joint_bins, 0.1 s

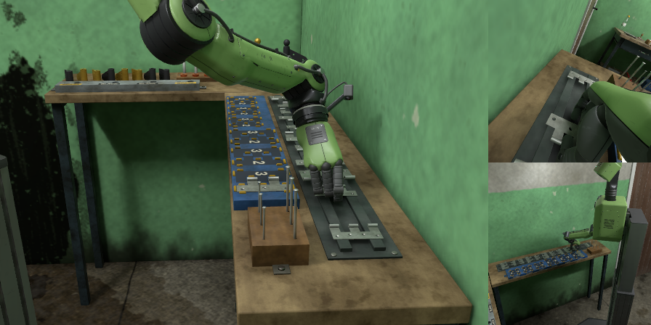R joints 4 32 62 -89 141, 306 -542 5, 12 -18 -98, -83 -56 0, 17, tips 17 25 106, 17 69 108, 6 44 74, -10 40 66. Torso joints 903. Base. Camera -477 -872 406, 77 52 -37, 56 -83 0

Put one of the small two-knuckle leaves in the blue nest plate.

128 128 128 128 128 26 128 129 128 128 127 128 128 128 128 128 128 128 128 128 128 128
